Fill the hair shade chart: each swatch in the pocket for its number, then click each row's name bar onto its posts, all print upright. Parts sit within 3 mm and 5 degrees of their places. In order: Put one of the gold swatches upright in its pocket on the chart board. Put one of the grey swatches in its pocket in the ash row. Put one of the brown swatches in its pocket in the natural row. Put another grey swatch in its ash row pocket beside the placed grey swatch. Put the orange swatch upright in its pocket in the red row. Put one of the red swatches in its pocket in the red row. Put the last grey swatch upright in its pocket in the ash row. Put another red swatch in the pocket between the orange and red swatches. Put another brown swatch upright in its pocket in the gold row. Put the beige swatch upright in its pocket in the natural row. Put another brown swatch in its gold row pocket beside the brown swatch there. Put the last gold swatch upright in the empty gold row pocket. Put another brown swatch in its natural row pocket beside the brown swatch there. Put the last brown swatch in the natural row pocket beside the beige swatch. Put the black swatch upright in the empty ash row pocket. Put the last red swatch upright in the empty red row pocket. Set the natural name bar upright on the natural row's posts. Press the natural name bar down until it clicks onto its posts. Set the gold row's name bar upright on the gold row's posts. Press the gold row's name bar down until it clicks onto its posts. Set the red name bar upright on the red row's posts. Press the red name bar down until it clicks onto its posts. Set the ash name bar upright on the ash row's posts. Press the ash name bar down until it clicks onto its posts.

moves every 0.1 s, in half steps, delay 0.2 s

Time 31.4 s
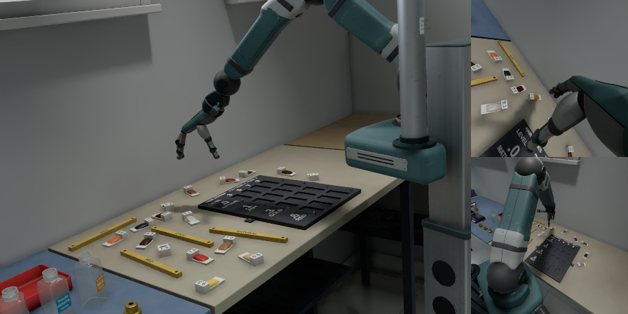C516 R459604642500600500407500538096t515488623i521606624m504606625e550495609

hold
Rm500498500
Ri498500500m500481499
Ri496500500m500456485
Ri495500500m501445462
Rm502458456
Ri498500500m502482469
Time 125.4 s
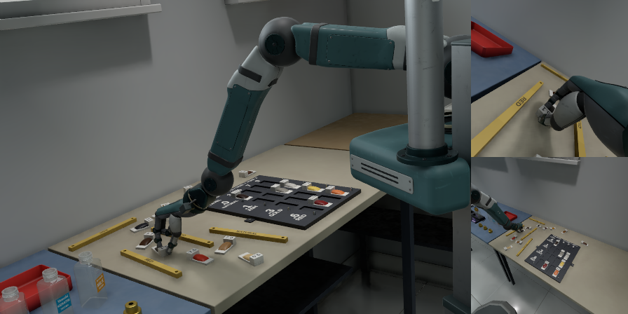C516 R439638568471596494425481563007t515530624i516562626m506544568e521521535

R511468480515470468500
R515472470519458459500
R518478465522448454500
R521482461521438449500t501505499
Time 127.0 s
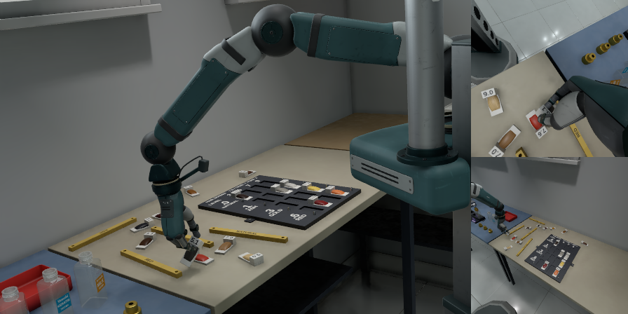C516 R464629541528579555493559419007t515531625i516562626m506545565e516517520

R537506473470428467500
R538508475464430466500
R538510477460434467500
R538512477455436470500
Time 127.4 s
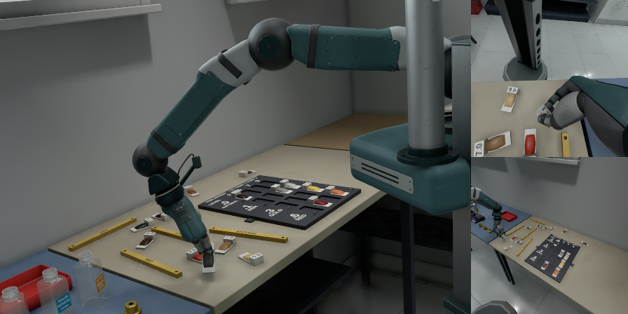C516 R470630536520585549545537419007t515531625i516562626m506545565e514524517

R535516479451440471500
R533524481449444471500
R528534486454456476500
R521540490465470482500
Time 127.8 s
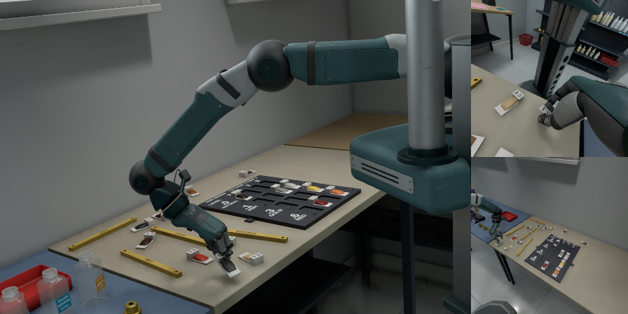C516 R478634531522594526582496443007t515531625i516562626m506545565e512536516

R511534494482486490500t501506498i501493498
R505522497495496497500t500505499i500495499m500499501
Rm500499502
R500502500
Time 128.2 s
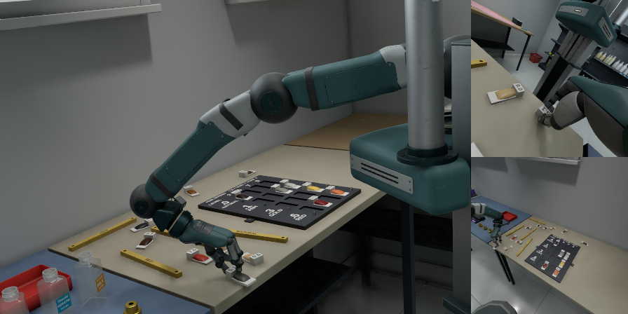C516 R481641529528595513588480457007t515531625i515562626m506545565e513548516

Rm500500502
hold
Rt501504499i501496499
Rt500501500i500499500m500500499
Rt500499500i500501500
Rt500497500i499503500
Rt500495500i499505500
Rt500494499i500506499m500499503
Rt500497500m500498504
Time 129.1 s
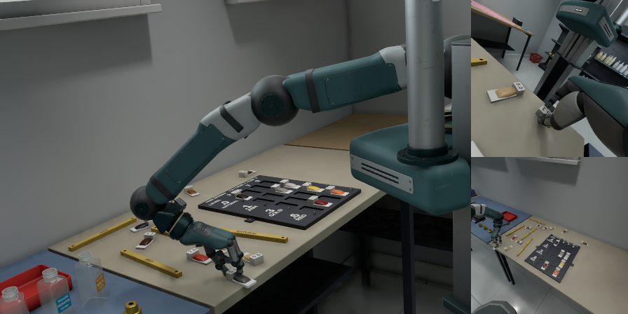C516 R481641529528595513588480457010t515529625i515564626m507544567e513548516

Rt500500499i500501499m500498504
R500498500t500501500i500499500m500500502
R500484500m500500502
R500472500502502500500i500501500m500502504
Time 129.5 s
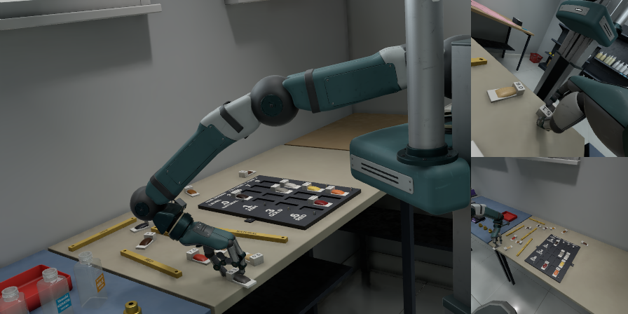C516 R481641529528595513588480457015t515525624i515569625m507542571e513548516

R502472498511508504500t501505499i501496499m500501502
R502476498521516509500t500501500i500499500m500501502
R501480496534528513500t500504499i500496499m500501500
R501484496545540518500t500505499i500495499m500500497
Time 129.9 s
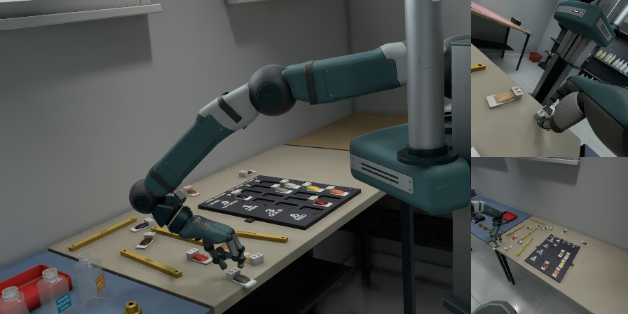C516 R481636529525595520586488450011t515528624i516567625m507543573e512538515

R503488497551552521500
R503492497552560524500t500497501i500502501m499500502
R500494498547564527500m499500502
R500496500543566528500m500500502
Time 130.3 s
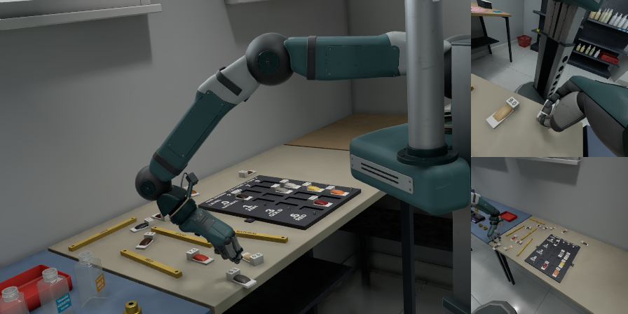C516 R481633528523588542566518427005t515532623i516562624m507543571e514523513

R500496502539570527500m500500501
R499496506535574528500
R498498508531576529500
R499498506524576530500
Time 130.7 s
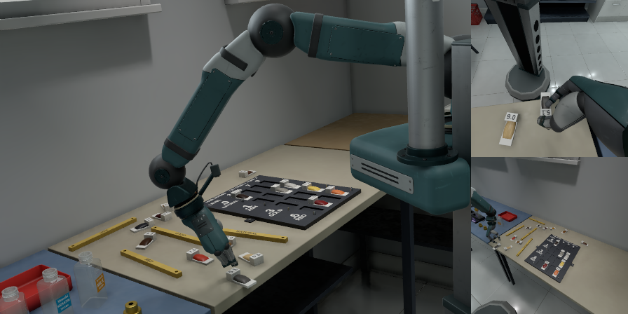C516 R481632528532577555516553417012t515527625i516567625m506543574e517511513

R501498506520576529500
R500496508516578530500
R500498508512580531500
R503498507507580532500
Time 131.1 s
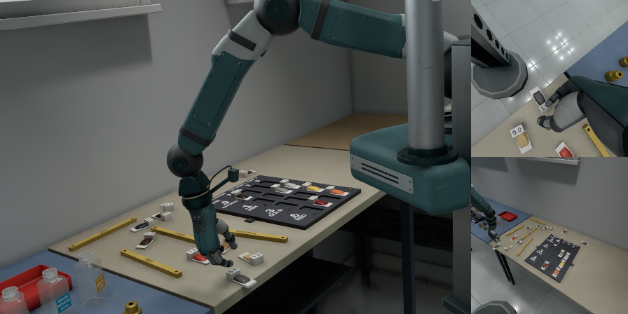C516 R482631529546576546457564436013t515527625i516567625m506543574e521502515

R503498507503578531500
R502498509499578533500
R504500509496578536500
R509502508492576537500
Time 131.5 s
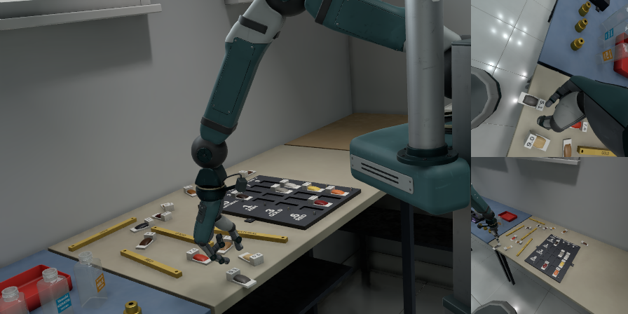C516 R482631530547586520416550479013t515527625i516567625m506543574e525495518

R509504506488576536500
R509506508484574537500
R509508508484566537500
R509510506485554533500
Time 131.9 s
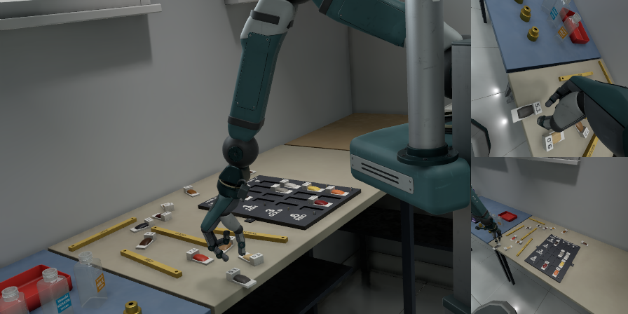C516 R483633530520597489409523536013t515527625i516567625m506543574e528492520

R507510504487540524500
R505512503490526516500
R503510503494514509500
R500506502497506503500
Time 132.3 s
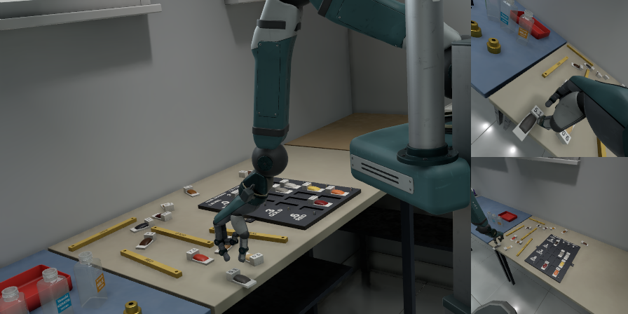C516 R483635531495597476422511561013t515527625i516567625m506543574e527495523

R500504500500502502500
hold
hold
hold
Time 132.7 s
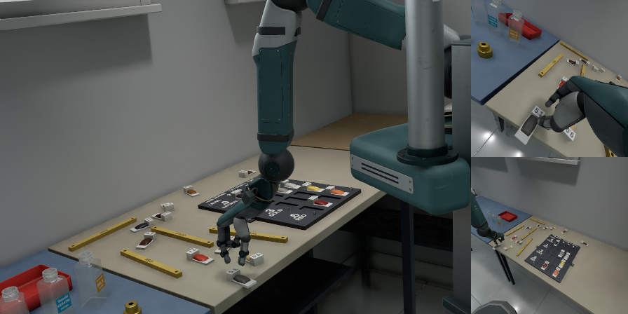C516 R483636531493597475423510563013t515527625i516567625m506543574e526496523

R500512498
R499524496t500506500i500495500
R498526498
R500520500500502502500t500506500i500495500
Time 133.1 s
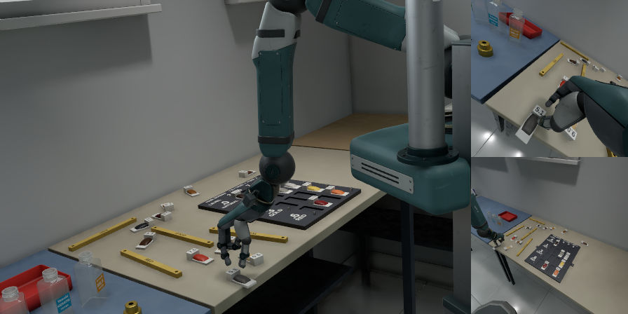C516 R483638530493597475423511563011t515528625i516566626m506543574e525499523

Rt500505500i500495500
R502502500500500500500t500502499i500498499
Rt500506498i500494498m500500498
R500502500t500507498i501493498m500500497
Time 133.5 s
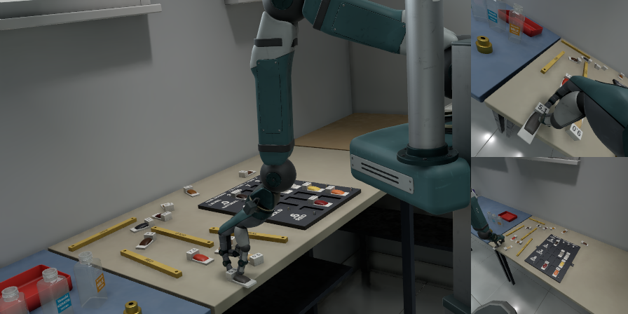C516 R483641530492596475424510564005t515532625i515562626m506543574e524501524

Ri501493498m500500497
Rm500500497
R500502500500498498500m500500497
R500502500505490495500t500507498m500500497
R498502498510480492500
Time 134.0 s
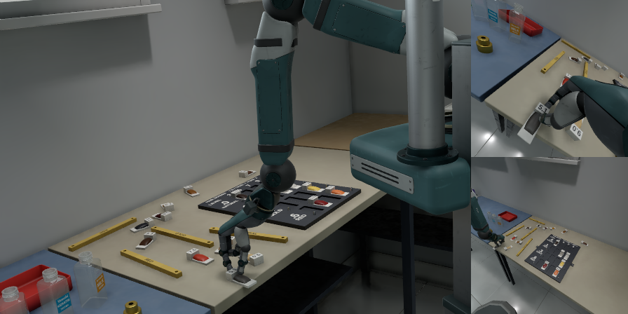C516 R483641530493597475423511563005t515532625i515561625m506544570e524501524

R497502497517468489500m500500497
R497502495521460488500
R497502495521458490500
R497502495523458491500m500501498
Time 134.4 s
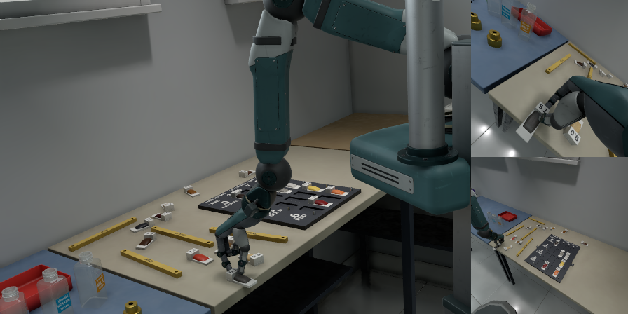C516 R483641530504599486412510546005t516533625i515562625m506544567e524500522

R499504496522456492500
R499504494524456495500
R499502494523456497500
R501504494525458497500
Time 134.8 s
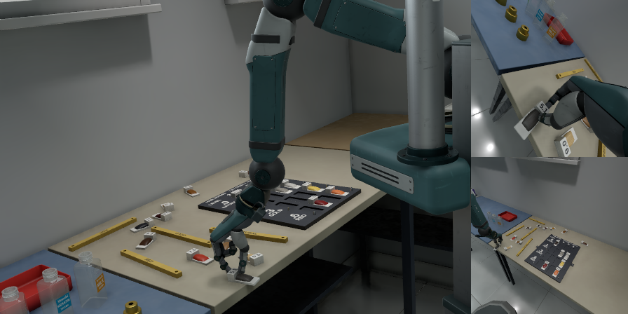C516 R483641530511599505402510518005t516532625i515562625m506545565e524500520

R501504494525458499500
R502504492526458502500
R503504495524462503500
R503502497520470502500
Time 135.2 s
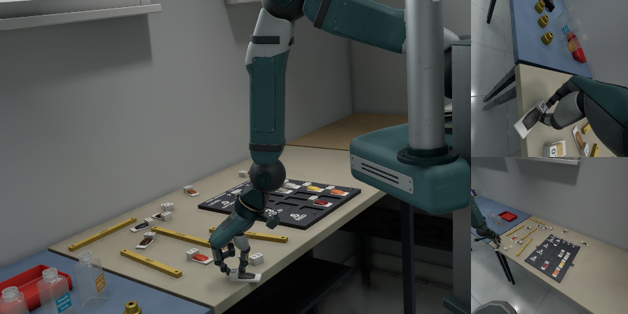C516 R483641529507596527401510488005t516532624i515562625m506545565e523500518

R503492497512484501500
R502482500
R502472511500502500500
R501464523500506500500
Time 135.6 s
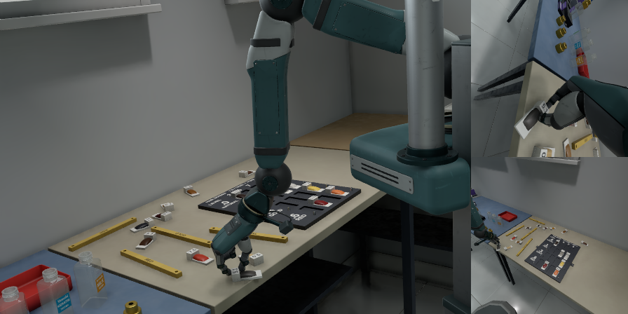C516 R483639529501593536404511476005t515532624i515562625m506545565e523499517

R504462550500512498500
R505464579499518496500
R505470601499524496500
R506478614498526498500
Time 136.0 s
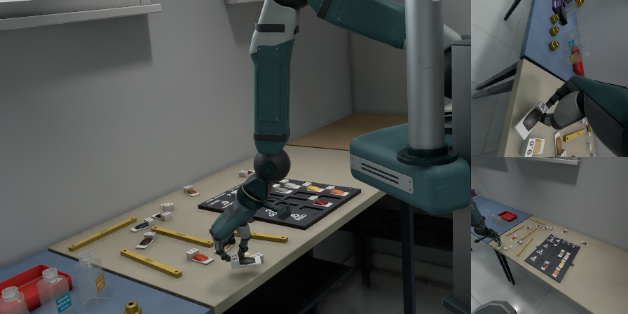C516 R484632540506593536402512484005t515532624i515562625m506545565e529492522

R509484619498526498500
R511488621499526496500
R513492621499524496500
R515494620499522496500
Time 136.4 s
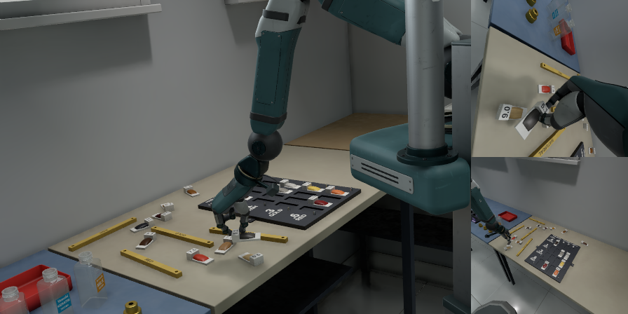C516 R485628564515594532401514504005t515533624i515562625m506545565e535491534

R517496622498522498500
R519498621498522498500
R521500619498522498500
R524500618498520498500
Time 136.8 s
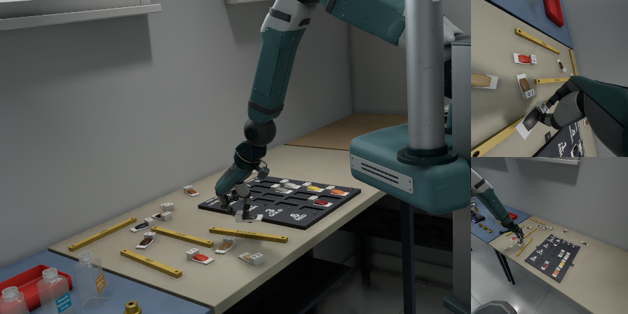C516 R489627590522594527404517520005t515533624i515562625m506545565e540495546

R528502619498520498500
R528504619500518500500
R530506617500518500500
R535508614498518498500
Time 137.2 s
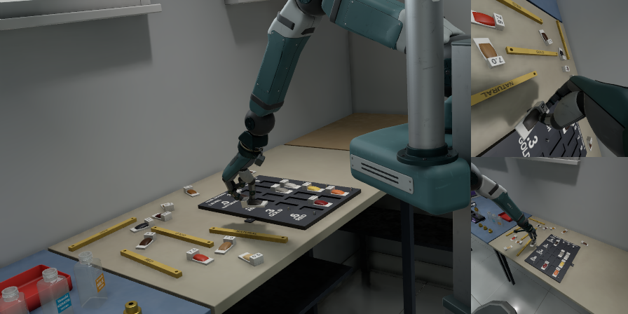C516 R494628616527594521408519534005t515533624i515562625m506545565e544503556

R537512612498516498500
R537514612500516500500
R536516600500514500500
R533518583500512500500
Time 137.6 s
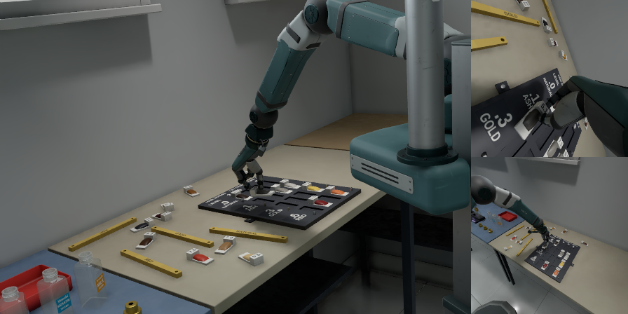C516 R502630640531594516414521546005t515533624i515562625m506545565e550516567

R526518559500508500500
R516518538500506500500
R508512518
R503506507
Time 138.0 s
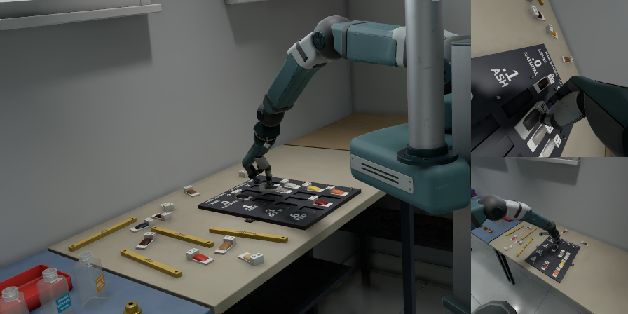C516 R507634653532594513417522551005t515533624i515562625m506545565e553529572

R502502502
hold
hold
hold
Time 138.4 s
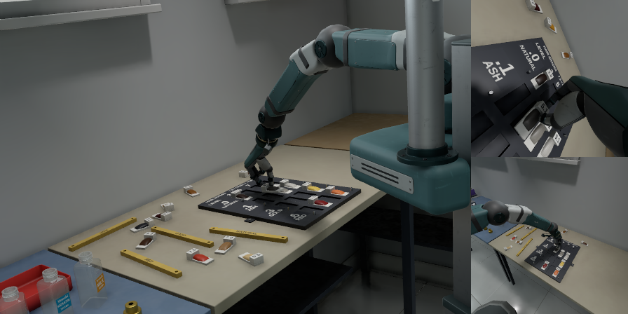C516 R508635655532594513417522552005t515533624i515562625m506545565e553531572

R500508500506496501500
R500516500510494502500
R500516500
R500512500502498500500
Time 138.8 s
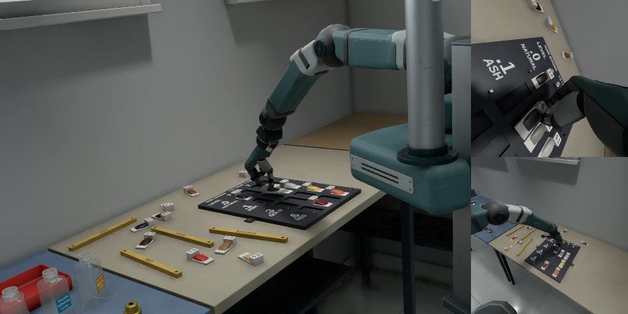C516 R508637655531593517416519551005t515533624i515562625m506545565e553530572

R500508500498500500500
R498504500t499507498
R498502502500500500500
R495502503503500503500
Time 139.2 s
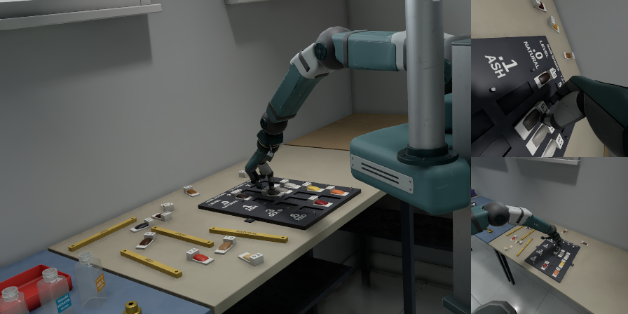C516 R507638655531593517416519551006t515532624i515561625m506545565e553532572

R498502500511500506500
R501502494516500510500
R498502489508506510500
R496502489496510507500
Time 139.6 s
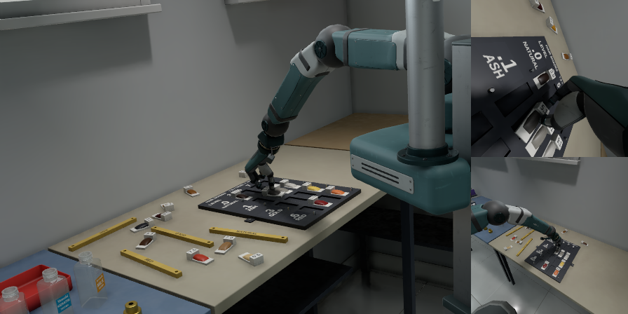C516 R507638655527593524415512552006t513531624i516560625m506545565e553529572

R498504491t504508498
R499506494502498500500
R502508498506494499500
R504510501509492498500
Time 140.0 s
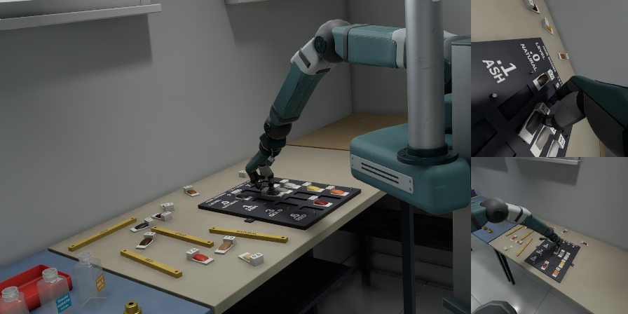C516 R507638654525594523417509555005t511533624i515562625m506545565e553528572

R504510501
R502510500t506507499
hold
hold
